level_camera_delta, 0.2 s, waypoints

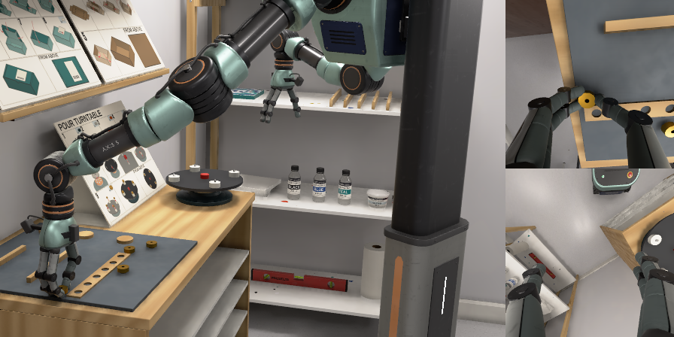R 104 368 2130, 0 100 0, -72 0 -70, 126, tips 0 -75 146, 12 74 147, -12 74 147. L -363 571 1249, 0 100 0, 37 0 93, 15, tips 0 15 144, 12 -16 146, -12 -18 146. Base. Camera 595, 1 25 97, 100 -3 0

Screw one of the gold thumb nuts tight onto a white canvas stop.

R500500500t500500500i500500500m500500500 L501499500500500500486t500477488i500521491m500517494 B500500500
